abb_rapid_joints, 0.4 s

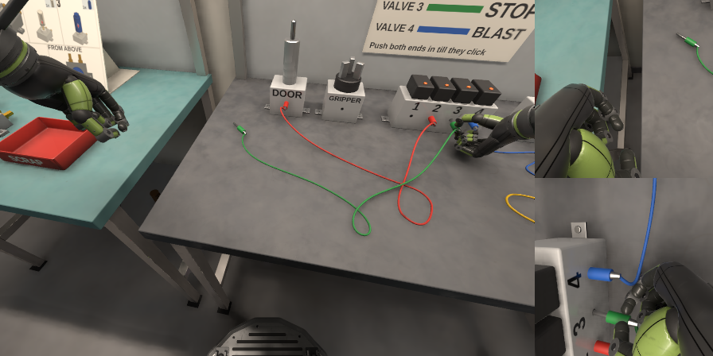R joints 75 78 -70 86 87 -59 145, 572 -481 43, 82 46 -34, -10 -47 -88, 2, tips 18 34 107, 19 58 108, 7 43 68, -10 40 60, -21 39 54. L joints 112 70 -81 115 102 -90 72, 399 247 153, -24 -42 -88, -91 -22 35, 13, tips 17 -27 106, 17 -66 108, 6 -43 74, -10 -41 66, -22 -39 59. Torso joints 306. Base. Head 0 49. Camera 99 -1 392, 66 0 -76, 0 -100 0
T_ROB_R: MoveAbsJ [75.1,78.4,-69.5,86.2,87.2,-58.6,144.6], vmax, fine, tool0;
T_ROB_R: g_MoveTo 1.7;
T_ROB_R: Set_thumb [17.9,33.9,106.5];
T_ROB_R: Set_index [18.7,57.7,108.5];
T_ROB_R: Set_middle [6.7,43.3,67.6];
T_ROB_R: Set_ring [-9.6,40.2,59.9];
T_ROB_R: Set_little [-20.9,39.5,54.0];
T_ROB_L: MoveAbsJ [111.5,69.8,-80.5,114.7,102.1,-90.3,71.7], vmax, fine, tool0;
T_ROB_L: g_MoveTo 12.5;
T_ROB_L: Set_thumb [17.3,-27.2,106.1];
T_ROB_L: Set_index [17.3,-66.3,107.5];
T_ROB_L: Set_middle [6.5,-43.1,73.9];
T_ROB_L: Set_ring [-9.8,-40.6,66.2];
T_ROB_L: Set_little [-21.6,-39.3,59.1];
Set_torso [305.9];
Set_base [0.0,0.0,0.0];
Set_head [0.0,49.0];

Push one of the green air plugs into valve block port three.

T_ROB_R: MoveAbsJ [75.3,77.0,-69.3,84.4,87.1,-59.0,143.9], vmax, fine, tool0;
T_ROB_R: g_MoveTo 0.1;
T_ROB_R: Set_thumb [19.2,50.5,97.0];
T_ROB_R: Set_index [21.5,40.8,98.1];
T_ROB_R: Set_middle [6.7,43.9,63.6];
T_ROB_R: Set_ring [-9.5,41.1,57.4];
T_ROB_R: Set_little [-21.0,40.7,51.5];
T_ROB_L: MoveAbsJ [111.5,69.8,-80.5,114.6,102.1,-90.3,71.7], vmax, fine, tool0;
T_ROB_L: g_MoveTo 12.6;
T_ROB_L: Set_thumb [17.4,-27.3,106.1];
T_ROB_L: Set_index [17.2,-66.1,107.4];
T_ROB_L: Set_middle [6.5,-44.0,73.1];
T_ROB_L: Set_ring [-9.8,-40.6,66.4];
T_ROB_L: Set_little [-21.4,-39.3,59.1];
Set_base [0.1,0.2,0.0];
Set_head [-0.1,49.0];
